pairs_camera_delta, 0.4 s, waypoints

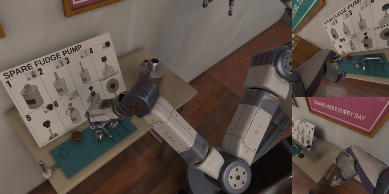R 306 -380 950, -31 87 38, -84 -44 33, 96, tips 15 -12 123, 21 106 124, 4 106 125, -13 107 122, -28 104 102. L -130 81 701, -13 63 76, 95 30 -9, 32, tips 15 -25 124, 23 -72 125, 6 -73 124, -10 -40 65, -21 -39 59. Base. Camera 796, 13 -64 -76

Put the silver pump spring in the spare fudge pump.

R: position x=+0 y=+0 z=+0 | L: position x=-40 y=+33 z=+96 rotation rx=-1.1 ry=+6.6 rz=+8.3 grip=+6 thumb thumb_x=+0 thumb_y=+5 thumb_z=+1 index index_x=+0 index_y=-1 index_z=+1 middle middle_x=+0 middle_y=-1 middle_z=+1 ring ring_x=+0 ring_y=+0 ring_z=+1 little little_x=+0 little_y=+0 little_z=+1 | base forward=+0 left=+0 turn_left=+0.0
